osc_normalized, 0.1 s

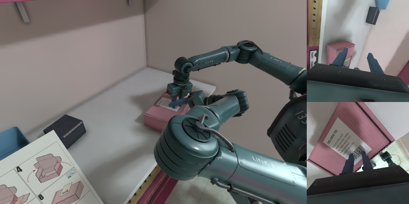R 540 -61 861, 8 1 -100, -48 -88 -5, 24. L 458 100 959, 86 13 -50, 49 9 87, 60. Base. Camera 235 541 1359, 49 -65 -58, -81 -58 -2

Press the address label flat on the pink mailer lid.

[0.000, 0.000, 0.000, 0.000, 0.000, 0.000, 0.56, 0.000, 0.000, 0.000, 0.000, 0.000, 0.000, -0.10, 0.000, 0.000, 0.000]
